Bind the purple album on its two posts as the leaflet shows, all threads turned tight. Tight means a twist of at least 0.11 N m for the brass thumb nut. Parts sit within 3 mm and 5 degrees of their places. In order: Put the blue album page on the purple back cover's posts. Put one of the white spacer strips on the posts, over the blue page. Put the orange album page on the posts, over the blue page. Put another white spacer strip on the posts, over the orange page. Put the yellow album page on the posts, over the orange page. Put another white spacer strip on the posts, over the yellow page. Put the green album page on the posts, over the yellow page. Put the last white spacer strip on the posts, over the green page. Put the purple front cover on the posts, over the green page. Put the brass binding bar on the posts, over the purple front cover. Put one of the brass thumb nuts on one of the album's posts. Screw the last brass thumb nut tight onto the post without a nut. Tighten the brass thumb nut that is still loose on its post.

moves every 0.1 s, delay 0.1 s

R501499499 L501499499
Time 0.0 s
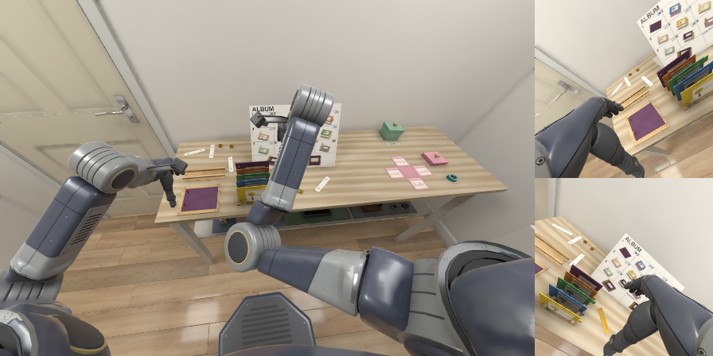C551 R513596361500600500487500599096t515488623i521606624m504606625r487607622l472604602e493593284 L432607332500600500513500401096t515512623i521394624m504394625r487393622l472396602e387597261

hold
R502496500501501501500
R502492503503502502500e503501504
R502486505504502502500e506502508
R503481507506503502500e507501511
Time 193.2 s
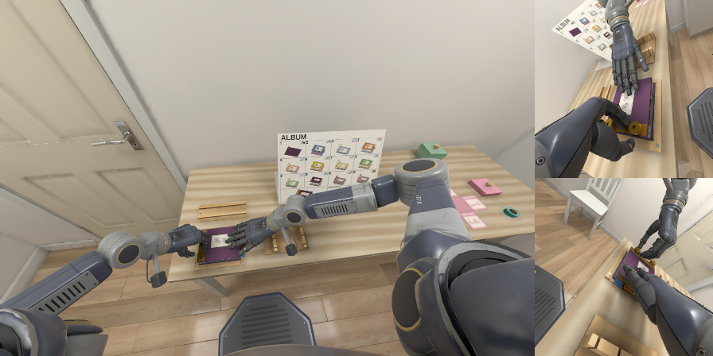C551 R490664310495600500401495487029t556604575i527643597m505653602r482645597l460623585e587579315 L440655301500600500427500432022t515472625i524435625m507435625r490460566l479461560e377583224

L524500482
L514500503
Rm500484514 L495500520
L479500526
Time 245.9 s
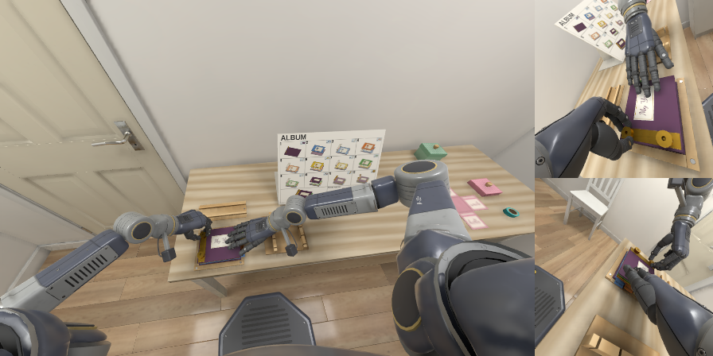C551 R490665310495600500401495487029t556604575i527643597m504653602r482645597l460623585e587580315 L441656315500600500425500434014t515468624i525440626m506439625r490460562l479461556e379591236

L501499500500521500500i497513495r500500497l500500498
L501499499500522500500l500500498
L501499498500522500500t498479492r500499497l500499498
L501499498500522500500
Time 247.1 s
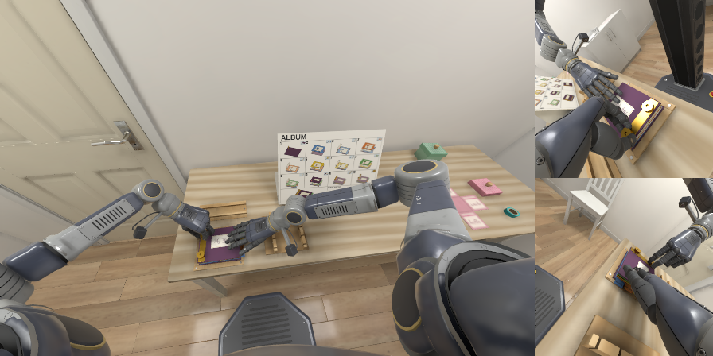C551 R490664310495600500401495487029t556604575i527643597m504653602r482645597l460623585e587580314 L441656315500600500404500526011t522467623i524442625m505440625r490457556l478458551e381588259

Rm500484515 L501500501500522500500
L502499502501520500500i499506498m500511495
L502499503501512500500t489483493i500503499
L503499503t497481493i499506498
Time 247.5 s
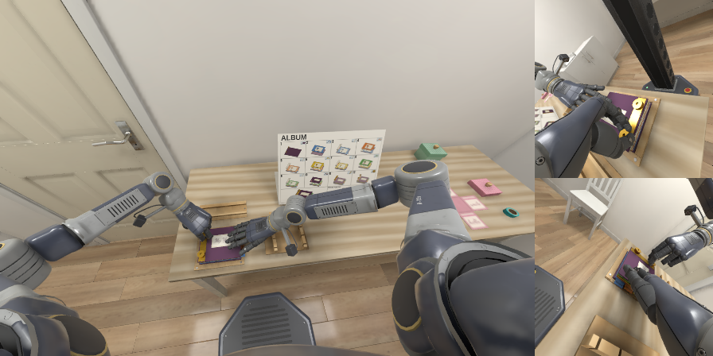C551 R490665310495600501401495487029t556604575i527643597m504653602r482645597l460623585e588580315 L441656314500600500416500554007t521465623i523447623m506439625r489457556l478458551e384586269

Rm500485514
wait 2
Lt494485494i499506498m500512496
Lt496486495
L503500503t494493497i499501499m500507497r500501502l501501502
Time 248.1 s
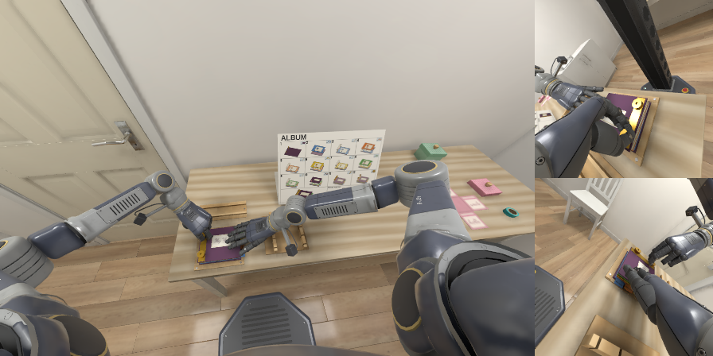C551 R490665310495600500401495487030t556604575i527643597m504653602r482645597l460623585e588580315 L441656314500600499417500556002t524460622i523448624m506439625r489457555l478458551e384586270

Rm501485514 L502500504t492505501i500492501m500499499r500502506
L502500504501496500500t491514502i501488501m500494499r500501506l501503507
L503500503501491500500t490515503i501486502m500494500r500501504l500501504e497499495
L502501503501478500500t489515502i500490501m500495500r500500502l500501502
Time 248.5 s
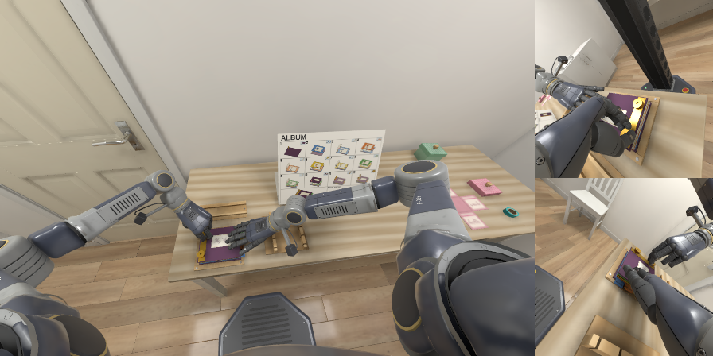C551 R490665310495600500401495487030t556604575i527643597m504653602r482645597l460623585e587580315 L441655315500600500416500554010t524463622i524440625m507437625r490458561l479460554e384586270

L501501501500465500500t491509500i499496500r500500502l500500502
R504506499 L500500498500459500500t498502500e488506460
Rm499484515 L499500498500458500500t501498500i500501500r500500502
L499499499500459500500l501500501
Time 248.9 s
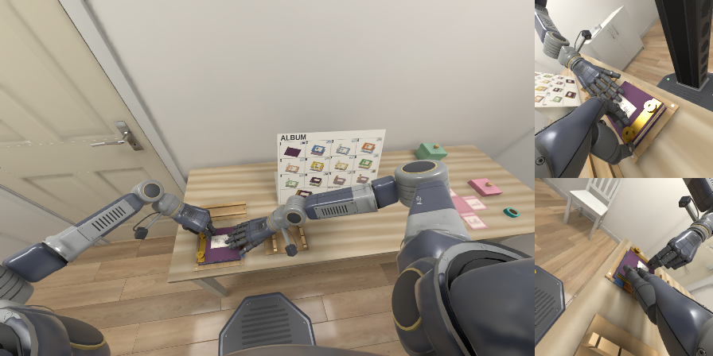C551 R490665310495600500401495487030t556604575i527643597m505654602r482645597l460623585e587580314 L442656315500600500401500511031t512478624i523432625m507432625r490458563l478461558e380587257

L500499500500459500500t502497500l501500501e495499465
L500500500500459500500r500501501
L501500500500462500500
R504507500 L502499500501476500500r500501501
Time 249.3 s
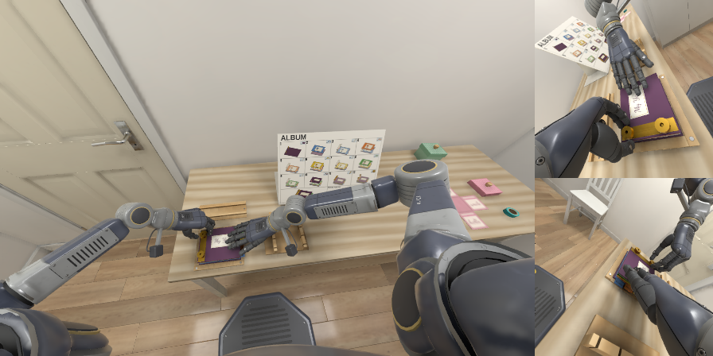C551 R490665310495600500401495487030t556604575i527643597m504653602r482645597l460623585e587580315 L441656316499600499414499450027t515474624i524432625m507432625r490459565l479461559e378588241

hold
Rm501484515 L500500500500499500500
hold
R504507500 L500500499
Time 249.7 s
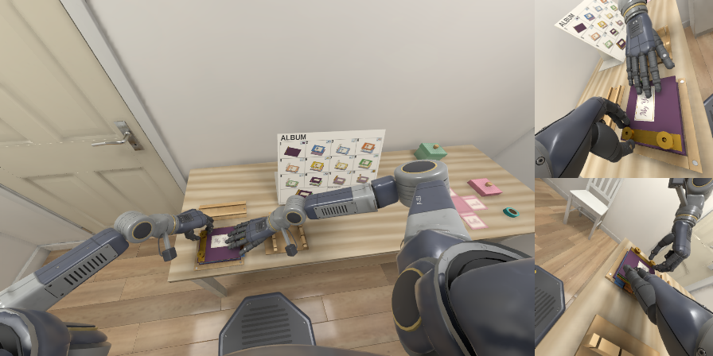C551 R490665310495600500401495487030t556604575i527643597m504654602r482645597l460623585e587580315 L441656316500600500426500432027t515474625i524432625m507432625r490460566l479461559e378589237

hold
L500500499t500495500i500505500m500505500
hold
L500501500500504500500t500495500i500506500m500505500
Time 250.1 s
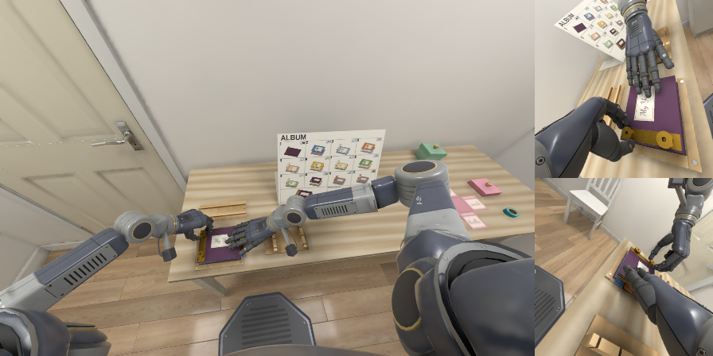C551 R490665310495600500401495487030t556604575i527643597m504654602r482645597l460623585e587580315 L441656316500600500426500433022t515472625i524435626m507434625r490460566l479461559e378589237

L500501500500513500500t500500499i500506500m500505500
L500500499500520500500t500501500i500501500m500505500
L500500499500522500500t500494499i499503499m500501499
L500500499500521500500t501485497i499506498m499503498r500500498l500500498
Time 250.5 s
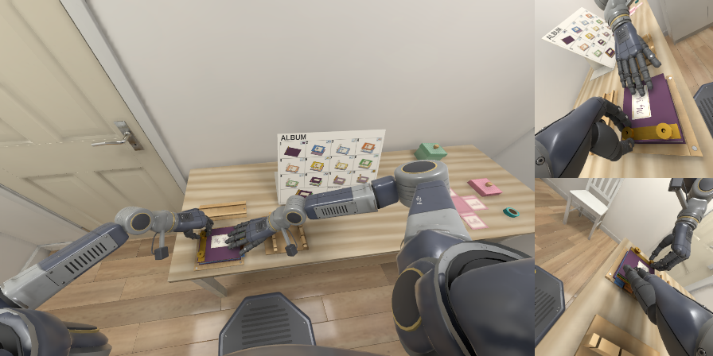C551 R490665310495600500401495487030t556604575i527643597m505654602r482645597l460623585e587580314 L441656316500600500413500450018t515472625i524438626m507439626r490460566l479461559e377587241

L500500498500521500500t502479493i498510496m499507496r500500497
L501499499500522500500t500484495i499509497r500500497l501500497
Rm500484515 L501499499499522500500r500500497e502498522
L501499499500522500500t498483494i499509497m500508497r500500497l501499498
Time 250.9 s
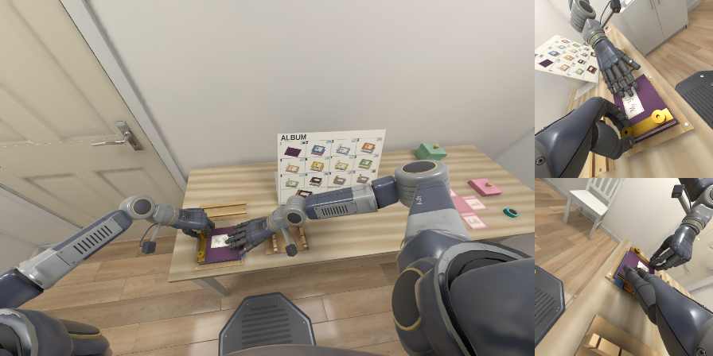C551 R490665310495600500401495487030t556604575i527643597m505653602r482645597l460623585e587580314 L441656315500600500402500481015t517468624i524439625m505439625r490460563l479461557e378588248

L501500500500522500500t498481493i498510497m500508497r500500497l500500498
L501499500500522500500t497478492i498511496m500509496r500500497l500500498
L501499500500522500500l500500498e505495524
L501499500500522500500t494479492r500499497l500499498
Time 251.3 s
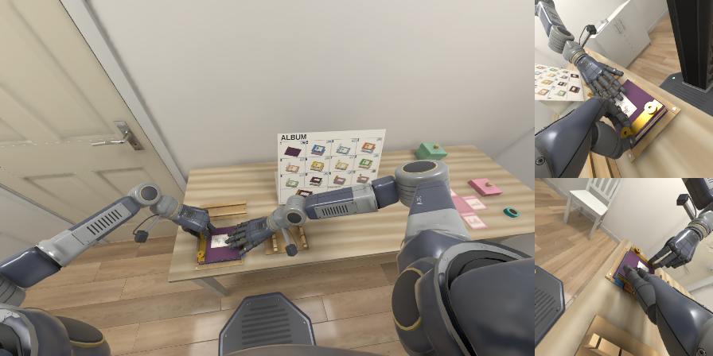C551 R490664310495600500401495487030t556604575i527643597m504653602r482645597l460623585e588580314 L441656315500600500401500515012t520467624i524441625m505439624r490460559l479460554e380587257

L501499500500522500500t492480492i498509497m501509496l500499498
L502499499500522500500
L502499499500522500500t490479492r500499499l500499499
L501499498500518500500e507494519
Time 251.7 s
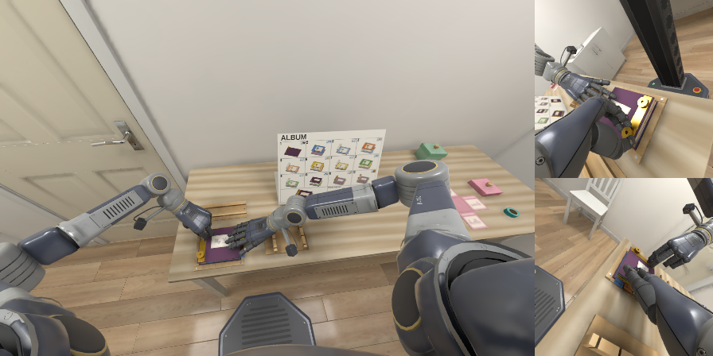C551 R490665310495600500401495487030t556604575i527643597m505653602r482645597l460623585e588580314 L441656315500600500411500546013t519468624i524440625m505440624r490459557l478459552e383585266

Lm501506497r500498499
Rm499484515
L501499497500501501500
hold
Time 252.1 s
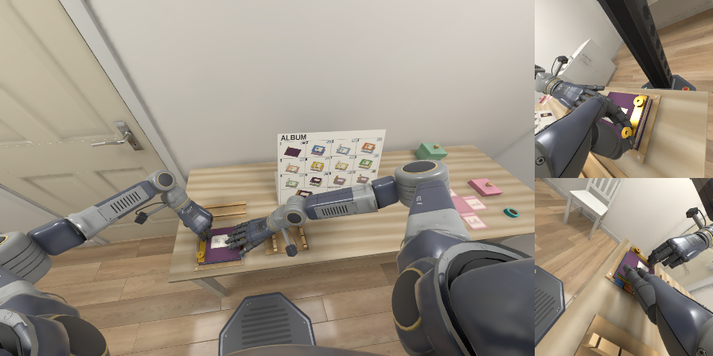C551 R490665310495600500401495487030t556604575i527643597m504653602r482645597l460623585e587580314 L441656315500600500417500556014t517469624i524440625m506439625r490457556l478458551e384584271

Rm500484514 L501500500500500500500
Rm500484514
Lt494478492i498508497
Lt496487496i499505498m500505498
L502499499500499500500t500499500i500501500m500501500
L502499499500497500500t500501500i500499500m500499500
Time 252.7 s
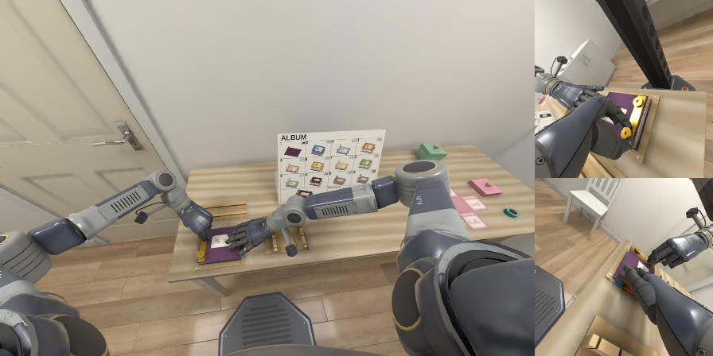C551 R490665310495600500401495487029t556604575i527643597m504653602r482645597l460623585e587580314 L441656315500600500418500557015t517469624i524440625m507439625r490457556l478458551e384584271

L501500500500494501500t500502500i500497500m500497500
L501500500500486501500t499502499i500496500m500496500
Rm500485514 L500500500500473500500t499503499i500494500m500495500r500501502l500501501e490505474
L499500499501463500500t498503499i500495500r500502504l501502503
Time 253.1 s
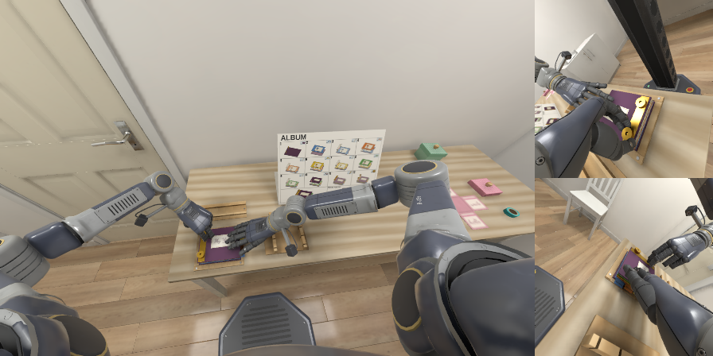C551 R490665310495600500401495487029t556604575i527643597m504653602r482645597l460623585e587580314 L442656315500600499412500547021t517473625i524438625m507436625r490457556l478458551e383585268

L499500499501459500500t498501500r500501503l501503504e489505459
L500500500500458500500r500501506l501501505
L500500500500459500500
L500500500500460500500r500501505l500500502e494497469
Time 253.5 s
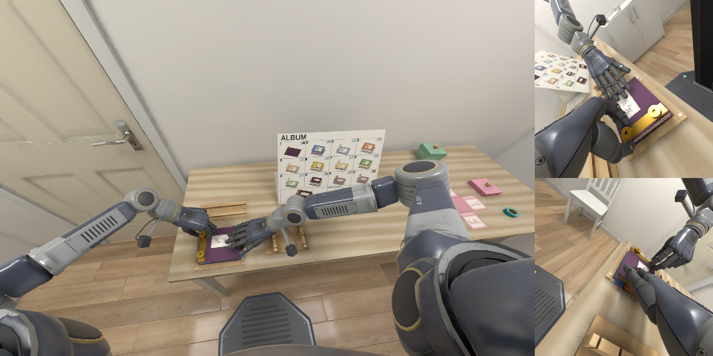C551 R490665310495600500401495487030t556604575i527643597m504653602r482645597l460623585e587580315 L441656315500600500401500488027t515475624i524433625m507433625r490459561l479461555e378587251

R504508500 L500500499500460500500r500500502l500500502e497499472
Rm501484515 L500499499500467500500r500500502e505514472
R504507500 L501498500501482500500l500500502
hold
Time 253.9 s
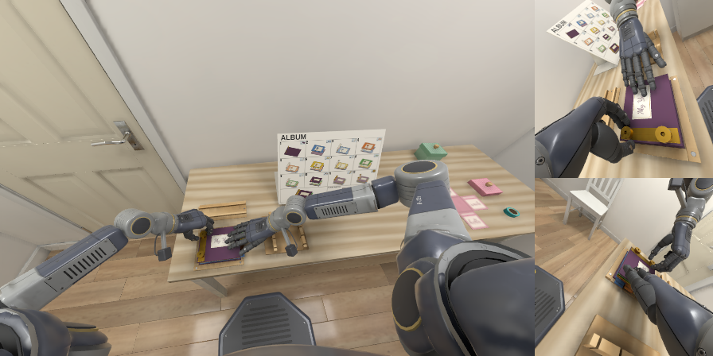C551 R490665310495600500401495487030t556604575i527643597m504654601r482645597l460623585e587580314 L441656315500600500423500436027t515475624i524433625m507432625r490460565l479461559e378589238

hold
hold
hold
Lt500495500i500504500m500504500
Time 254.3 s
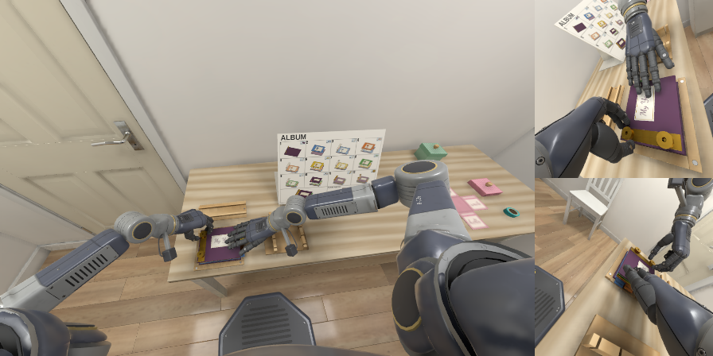C551 R490665310495600500401495487030t556604575i527643597m505654601r482645597l460623585e587580314 L441656316499600500426500432027t515475624i524433625m507432625r490460566l478461560e379590236

hold
Lt500495500i500504500m500504500
Lt500501500i500504500m500504500
Lt500501500i500504500m500504500
Lt500497499i499500500m499500500
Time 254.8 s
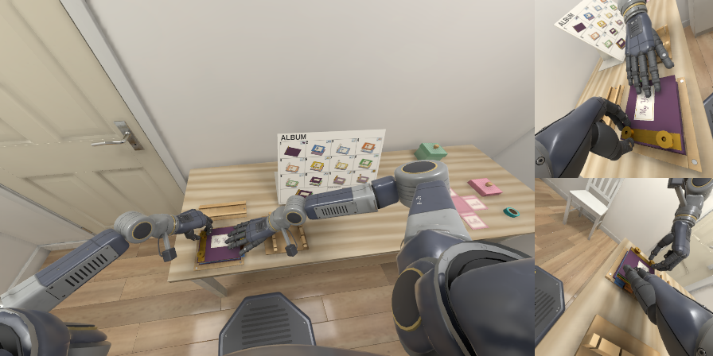C551 R490665310495600500401495488030t556604575i527643597m505654601r482645597l460623585e587580314 L441656316499600500426500433019t515472625i524438626m507438625r490460566l478461560e378590236

Rm500483516 Lt501488497i499504498m499503498r500500498l501500498
Lt502480494i498508497m499507496r500500497
L500500500500503499500t502478493i498511497m500510496l501500497
L501499500500512499500i498511496r500500497
L501499500500519500500r500500497l501500497
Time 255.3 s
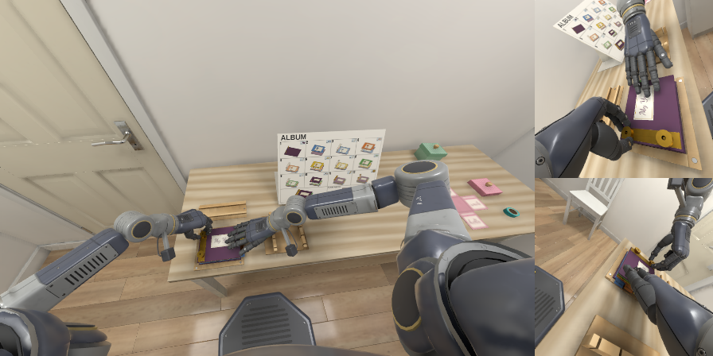C551 R490665310495600500401495487030t556604575i527643597m504653602r482645597l460623585e587580315 L441656316500600500423500436015t515469624i523438625m506439624r490460563l479461557e378590237

L501500499500522500500
L501500499500522500500r500500497l500500498
L501499498499522500500t498479493m500507497l500500498
L502499498499522500500t496479492m500506497r499500497l500500498
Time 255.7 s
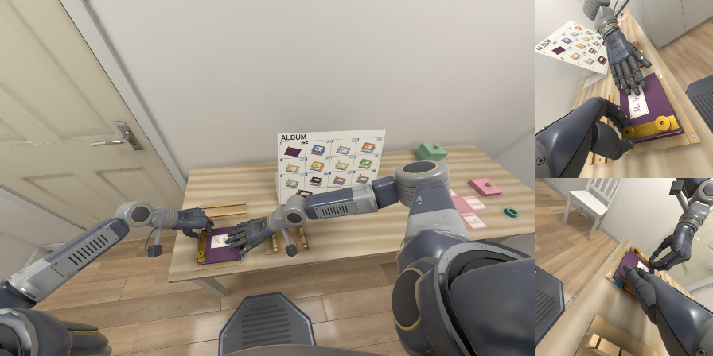C551 R490665310494600500401495487030t556604575i527643597m505653602r482645597l460623585e588580314 L441656316500600500407500464014t519468624i523438625m506441624r491460560l479461554e378588243

L502499497500522500500
R505506500 L502499497500523500500t493480492i498512496r500499498l500499499e502497520
Rm499484515 L503499497499523500500
L502499497499523500500t491481493i499513496l500499499
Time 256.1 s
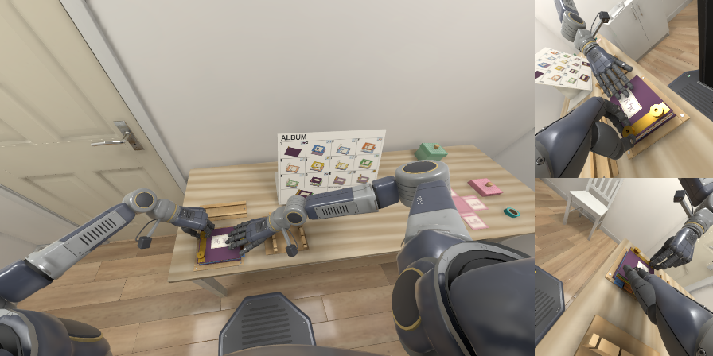C551 R490665310495600500401495487029t556604575i527643597m505653602r482645597l460623585e588580314 L441656316500600501400500497014t520468624i523437625m505441624r490459557l479460552e379588251

L502499497499523500500r499499499l500499499
L502499497500522500500e505494524
R504507500 L502499496500522500500t490480493m501504498r499498499l500499499
Rm499484514 L501499496499523501500t499480493i497514496m500504499
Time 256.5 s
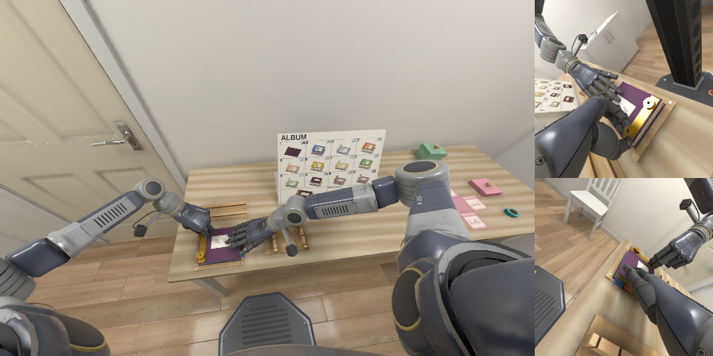C551 R490665310495600500401495487030t556604575i527643597m505654602r482645597l460623585e588580314 L441656316501600501404500529011t512467623i525437625m506443623r490458556l478459551e381587261

L501499495499523501500
R504506500 L498500496499519501500t509486496i497515495m500503499
R504506500 L496502498500510501500t510489497i499510497m500505498
Rm499483515 Lt510492498i499508497m500505498
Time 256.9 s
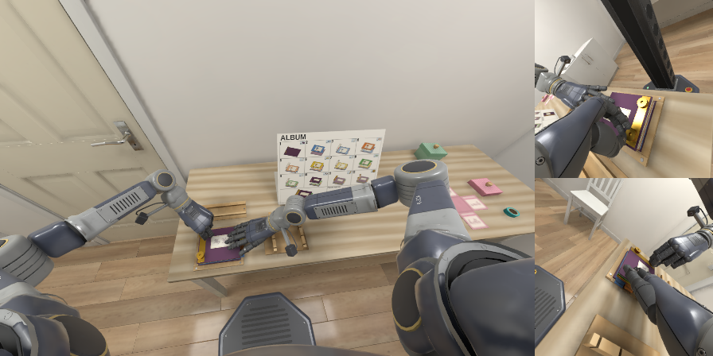C551 R490665310495600500401495487030t556604575i527643597m504654601r482645597l460623585e587580314 L442655315501600500417501556000t507456620i523443624m506445623r490457556l478458551e384585270

R504507500 Lt509497500i500505499m500502500r500500501l500500501
L495503498499500502500t508503502i500503500m500500501r500501502l501501502
Lr500501503l501501503
Rm500483516 Lr500501503l501501503
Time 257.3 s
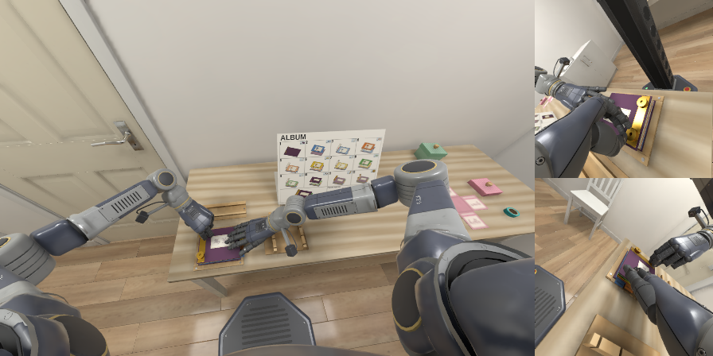C551 R490665310495600500401495487030t556604575i527643597m504654601r482645597l460623585e587580314 L443655315501600500418501557000t508456621i524442626m506444624r490458557l478459552e384585271

L499500499500500500500
Lt508501502i499504499m500502500r500501502l500501502
Rm500482517 L498501499
Li499503499
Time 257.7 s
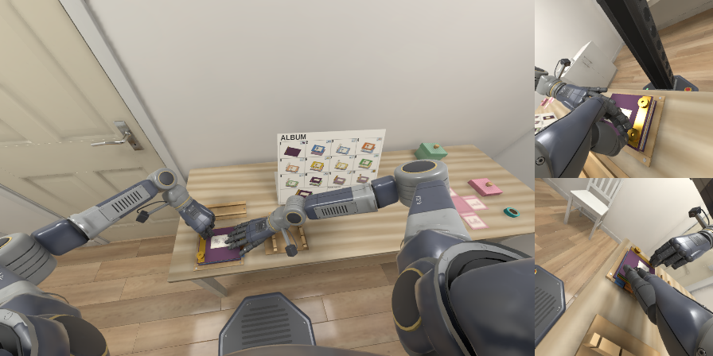C551 R490665310495600500401495487030t556604575i527643597m504654601r482645597l460623585e587580314 L443654316502600500418502557000t510458622i523443625m506445625r490459561l478460555e385586271

L500500499500500500500t506499500i500504499m500502499r500500501
hold
Rm500482516 Lt505498500
hold
L500500499500500500500
Rm500482516 Lm500502499
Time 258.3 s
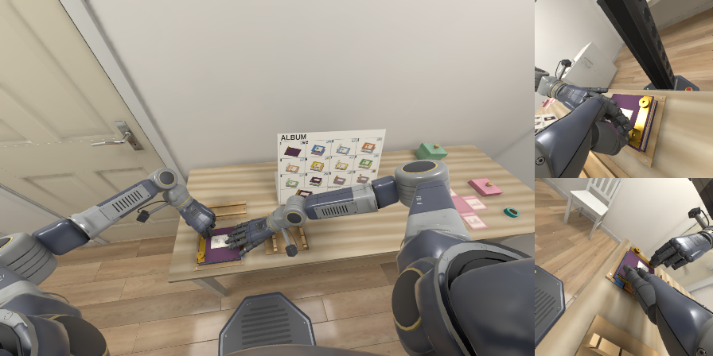C551 R490665310495600500401495487030t556604575i527643597m504653602r482645597l460623585e587580314 L444654316503600500419502558000t511459623i524446625m506446624r490459562l478461556e385586271

Lt504497499
hold
Lm500501500
Lt503499500i500499500m500499500r500500501l501500501
Lt503507501i501492501m500492501r500500502l501500502
Lt503515501i501489500m500486501r500501503l501500503
Lt503516501i500486500m500486501r500501503l500500502
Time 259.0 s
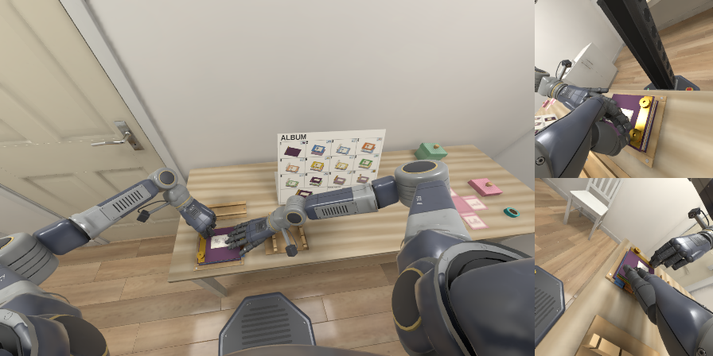C551 R490664310495600500401495487029t556604575i527643597m504653602r482645597l460623585e587580314 L444654316504600500419503558004t512461623i524442625m507442624r490459563l479461557e385586271

Rm500483515 Lt503515501r500500502l500500502
Lt503512501
Lt501505501r500500501
Lt500499500
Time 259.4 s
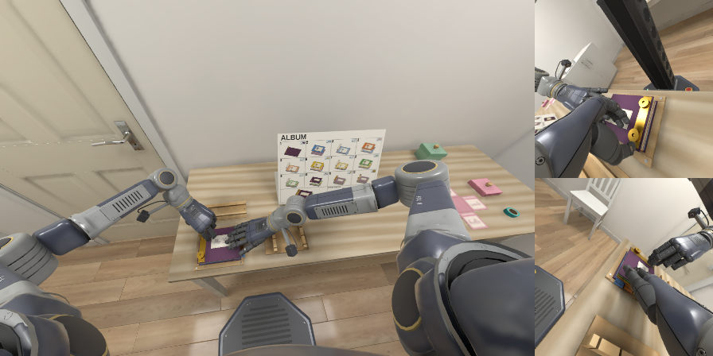C551 R490664310495600500401495487029t556604575i527643597m504653602r482645597l460623585e587580314 L444654316503600500419503558033t516479624i524431625m507430625r490460566l479461559e385586271

hold
Lt499497500
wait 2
L496502498500498502500t500502500i500497500m500498500
L492505496500495504500m500497500
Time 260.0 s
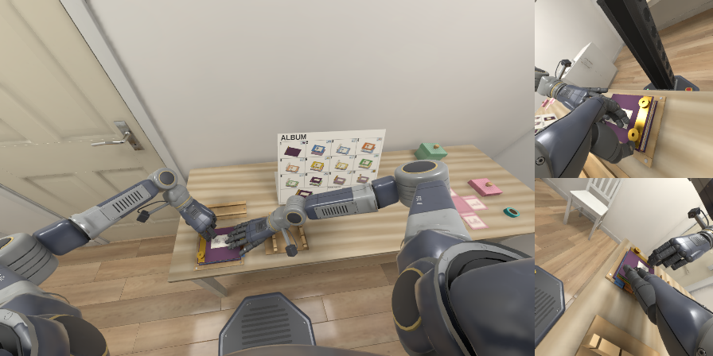C551 R490665310495600500401495487029t556604575i527643597m504653602r482645597l460623585e587580314 L444654316503600500418502558031t515476624i524430625m507430625r490460566l479461560e385586271

L493503496500494503500t500502500
R504505500 L498499498499494500500
R504496500 L500489499500496500500
R506486501 L499478499e494488498
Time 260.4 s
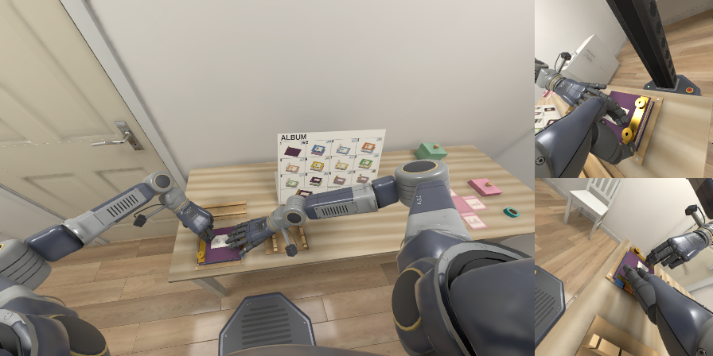C551 R490664310495600500401496487029t556604575i527643597m504652603r482645597l460623585e587580314 L442655315500600500414500550036t515478624i524428625m507427625r490460566l479461560e384586268

R513476502 L491470494500500500500e490482493
R521469502 L482467487
R529466502m500507494 L473467481
R535466503m500513489e533473479 L467468478
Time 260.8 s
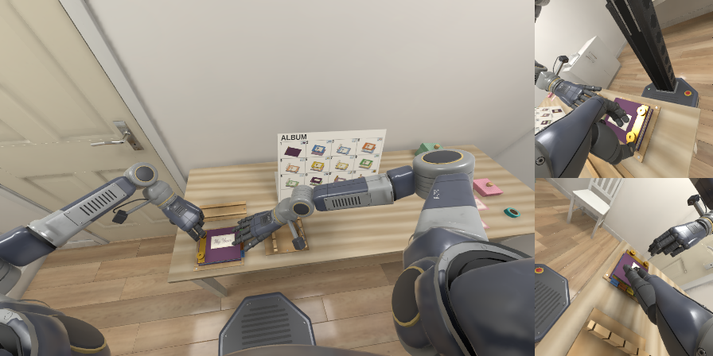C551 R497653310500600500401500487021t556604575i527643597m504637617r482645597l460623585e592571313 L436641311500600500413500550036t515478624i524428625m507427625r490460566l479461560e379580263

R538466504m500513489 L466468477
R536469504m500508492 L468471479e490481472
R522482502m500504495 L481483487
R507495501 L494494496
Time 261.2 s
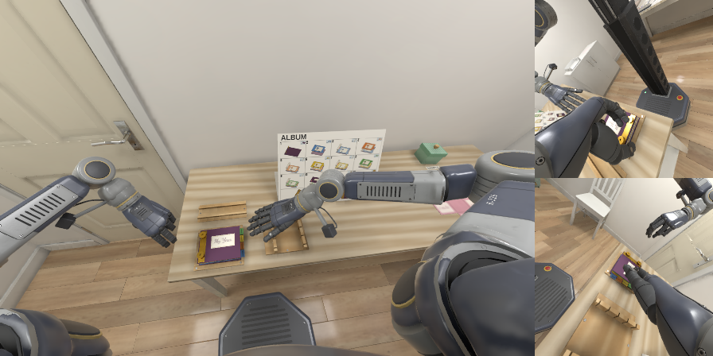C551 R513638313500600501401500487029t556604575i527643597m504652604r482645597l460623585e607561302 L421628302500600501413500550036t515478624i524428625m507427625r490460566l479461560e373572249

hold
hold
hold
L501500498
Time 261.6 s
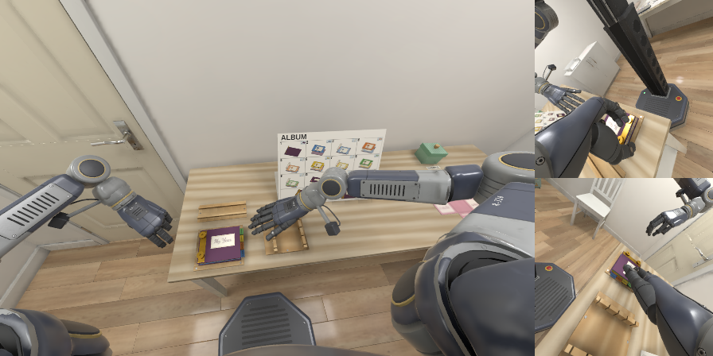C551 R513638313500600500401500487029t556604575i527643597m504653602r482645597l460623585e609561300 L421628302500600500413500550036t515478624i524428625m507427625r490460566l479461560e373570247

hold
L502500498
R500500499
hold
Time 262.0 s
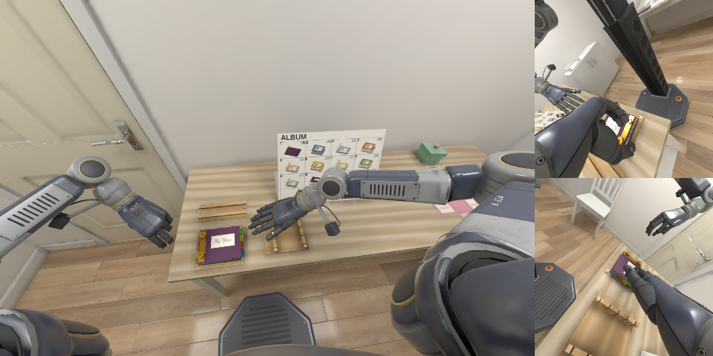C551 R513638313500600500401501487029t556604575i527643597m504653602r482645597l460623585e609561300 L421628301500600500413500550036t515478624i524428625m507427625r490460566l479461560e373571248

hold
hold
hold
hold
